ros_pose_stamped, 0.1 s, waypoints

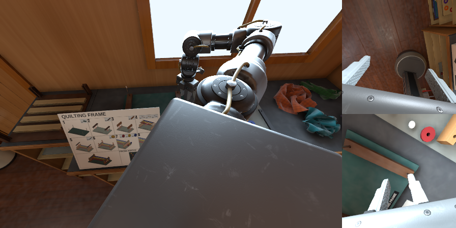R 243 -587 165, 1 0 -100, -95 32 -1, 36. L 538 332 418, 0 0 -100, 0 -100 0, 110. Base. Head -64 53. Camera 82 -67 701, 26 -55 -80, -90 -44 0
right_pose: {position: {x: 0.2433, y: -0.5871, z: 0.1651}, orientation: {x: -0.582, y: 0.813, z: -0.003, w: 0.002}}
right_gripper: {position: 0.0361}
left_pose: {position: {x: 0.5380, y: 0.3322, z: 0.4175}, orientation: {x: 1.000, y: 0.000, z: 0.000, w: 0.000}}
left_gripper: {position: 0.1100}
base: {forward: 0.0000, left: 0.0000, turn_left: 0.000}
head: {pan: -1.120, tilt: 0.919}

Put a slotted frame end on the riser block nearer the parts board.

right_pose: {position: {x: 0.1398, y: -0.6128, z: 0.1519}, orientation: {x: -0.479, y: 0.878, z: 0.001, w: 0.000}}
left_pose: {position: {x: 0.5384, y: 0.3321, z: 0.4172}, orientation: {x: 1.000, y: 0.000, z: 0.000, w: 0.000}}
head: {pan: -1.112, tilt: 0.919}
